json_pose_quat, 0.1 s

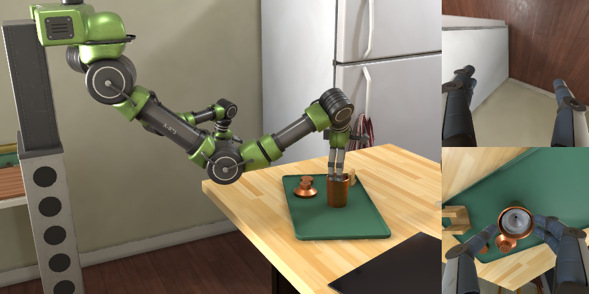R 699 -351 1024, 0 0 -100, -70 -71 0, 60, tips 0 -39 145, 12 38 147, -12 38 147. L 688 442 830, 45 16 -88, -89 4 -45, 126, tips 0 75 145, 12 -74 147, -12 -74 147. Base. Camera -115 -1489 1588, 34 88 -33, 93 -38 -4
{"right": {"position": [0.699, -0.351, 1.024], "rotation": [0.001, -0.925, 0.379, -0.002], "gripper": 0.060, "thumb": [0.000, -0.039, 0.145], "index": [0.012, 0.038, 0.147], "middle": [-0.012, 0.038, 0.147]}, "left": {"position": [0.688, 0.442, 0.830], "rotation": [0.223, -0.685, 0.685, -0.104], "gripper": 0.126, "thumb": [0.000, 0.075, 0.145], "index": [0.012, -0.074, 0.147], "middle": [-0.012, -0.074, 0.147]}, "base": [0.000, 0.000, 0.000]}

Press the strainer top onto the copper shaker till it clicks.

{"right": {"position": [0.694, -0.337, 1.034], "gripper": 0.059, "thumb": [0.000, -0.037, 0.145], "index": [0.012, 0.036, 0.147], "middle": [-0.012, 0.036, 0.147]}}
